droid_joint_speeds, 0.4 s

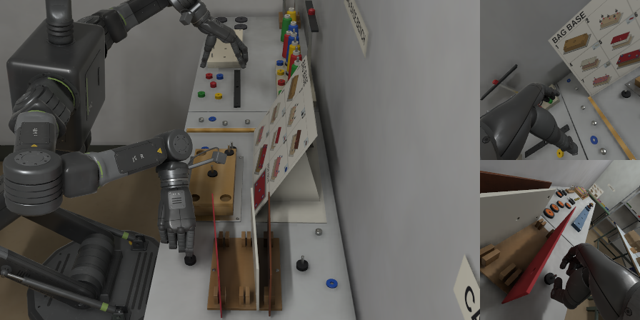R joints 130 73 -130 126 59 -104 130, 398 -436 44, 1 -8 -100, 17 -98 8, 9, tips 17 30 107, 18 65 108, 6 44 74, -10 40 66, -22 39 59. L joints 114 50 -79 127 75 -93 75, 446 160 194, 0 0 -100, -100 0 0, 96, tips 15 12 123, 21 -106 124, 4 -106 125, -13 -107 122, -28 -104 102. Torso joints 186. Base. Camera 553 -1246 862, -4 81 -58, 100 3 -2

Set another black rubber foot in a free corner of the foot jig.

[-0.19, 0.01, 0.06, 0.00, -0.11, 0.05, 0.07, 0.90, 0.000, 0.000, 0.000, 0.000, 0.000, 0.000, 0.000, 0.000, 0.000, 0.000, 0.000, 0.000, 0.000, 0.000, 0.000, 0.03, 0.00, 0.02, 0.00, 0.02, -0.02, 0.00, 0.00, 0.000, 0.000, 0.000, 0.000, 0.000, 0.000, 0.000, 0.000, 0.000, 0.000, 0.000, 0.000, 0.000, 0.000, 0.000, -0.007, 0.000, 0.000, 0.000]
